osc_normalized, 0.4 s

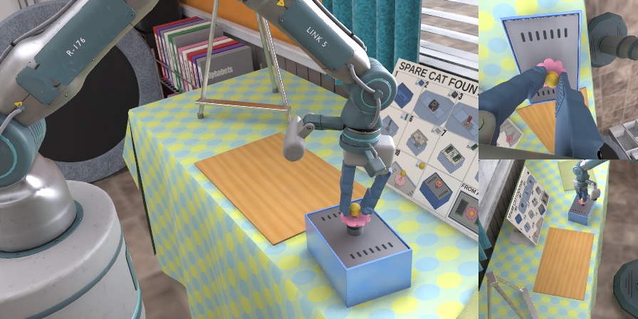R 560 -210 148, -12 8 -99, -80 58 15, 21. Camera 42 -838 726, 38 79 -49, 86 -49 -13

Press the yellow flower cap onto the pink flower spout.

[0.001, -0.002, -0.041, 0.000, 0.000, 0.000, 1.00]
